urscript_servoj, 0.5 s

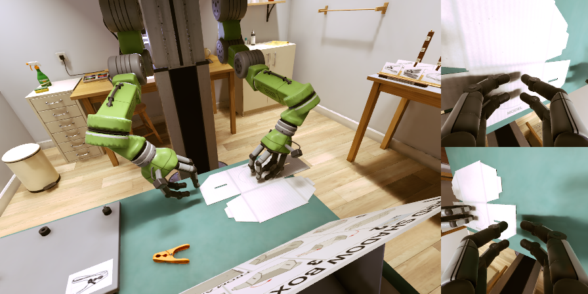R joints 11 -1 83 5 70 -115 118, 545 -152 63, 0 54 -84, 0 -84 -54, 20, tips 18 -18 146, 18 18 146, -18 18 146, -18 -18 146. L joints 0 -2 70 21 63 -108 124, 551 80 21, 0 -48 -88, -1 -88 48, 17, tips 18 18 147, 18 -15 146, -18 -15 145, -18 18 147. Torso joints 645. Base. Camera 975 -194 467, -78 27 -56, 37 93 -7
servoj([0.1903, -0.0177, 1.4521, 0.0905, 1.2199, -2.0004, 2.0508]) # right
rq_move(215) # right
set_thumb([0.018, -0.018, 0.146]) # right
set_index([0.018, 0.018, 0.146]) # right
set_middle([-0.018, 0.018, 0.146]) # right
set_ring([-0.018, -0.018, 0.146]) # right
servoj([0.0035, -0.0310, 1.2210, 0.3652, 1.0992, -1.8872, 2.1570]) # left
rq_move(220) # left
set_thumb([0.018, 0.018, 0.147]) # left
set_index([0.018, -0.015, 0.146]) # left
set_middle([-0.018, -0.015, 0.145]) # left
set_ring([-0.018, 0.018, 0.147]) # left
set_torso([0.645])
set_base([0.000, 0.000, 0.0000])

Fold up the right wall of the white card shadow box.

servoj([0.1686, -0.0623, 1.4675, 0.1282, 1.0988, -1.9721, 2.0542]) # right
rq_move(214) # right
set_index([0.018, 0.018, 0.147]) # right
set_middle([-0.018, 0.018, 0.147]) # right
set_ring([-0.018, -0.018, 0.147]) # right
servoj([-0.0592, -0.0664, 1.2364, 0.3764, 1.0847, -1.8435, 2.1896]) # left
rq_move(206) # left
set_index([0.018, -0.022, 0.149]) # left
set_middle([-0.018, -0.022, 0.148]) # left
